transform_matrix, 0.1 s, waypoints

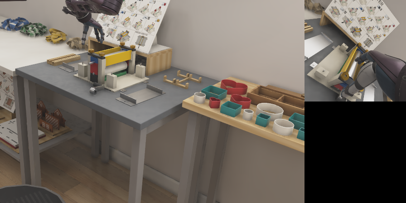R 435 68 1012, 0 -1 -100, 98 22 0, 81, tips 12 -9 104, 18 86 105, 3 87 106, -11 75 104, -22 63 92. Base. Camera -286 -1295 1415, 57 71 -40, 80 -60 8
matrix: -0.221 0.975 0.000 0.435 0.975 0.221 -0.011 0.068 -0.011 -0.002 -1.000 1.012; gripper: 0.081; thumb: 0.012 -0.009 0.104; index: 0.018 0.086 0.105; middle: 0.003 0.087 0.106; ring: -0.011 0.075 0.104; little: -0.022 0.063 0.092
base: 0.000 0.000 0.000

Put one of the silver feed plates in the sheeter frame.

matrix: -0.228 0.974 -0.002 0.434 0.974 0.228 -0.003 0.068 -0.002 -0.003 -1.000 1.011; thumb: 0.012 -0.010 0.104; index: 0.018 0.089 0.104; middle: 0.003 0.089 0.105; ring: -0.010 0.090 0.102; little: -0.023 0.087 0.086
